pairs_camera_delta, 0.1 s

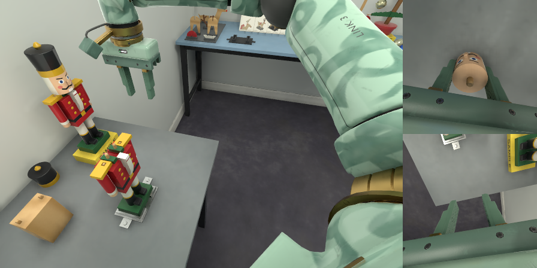R -149 -104 471, 0 71 71, -96 -19 19, 44. L -345 351 321, 0 70 71, -100 -3 2, 49. Base. Camera 499, 0 -69 -72

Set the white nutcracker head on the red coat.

R: position x=+3 y=-29 z=+32 rotation rx=+0.5 ry=+0.0 rz=+0.0 | L: position x=+0 y=+0 z=+0 grip=-11 | base forward=+0 left=+0 turn_left=+0.0
